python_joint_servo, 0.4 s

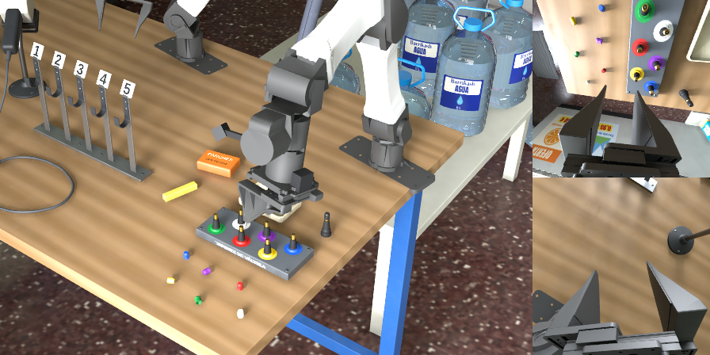R joints -51 -40 141 69 58 81, 240 -323 983, 50 21 -84, 70 -67 25, 75. L joints -12 18 85 66 89 77, 451 340 975, 19 3 -98, -98 1 -18, 44. Camera 1230 1158 1887, -56 -57 -60, -72 70 1
right.servo_j([-0.897, -0.691, 2.464, 1.198, 1.020, 1.417])
right.gripper.move(0.075)
left.servo_j([-0.217, 0.317, 1.491, 1.145, 1.558, 1.346])
left.gripper.move(0.044)

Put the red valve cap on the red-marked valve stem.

left.servo_j([-0.225, 0.581, 1.273, 1.241, 1.579, 1.702])
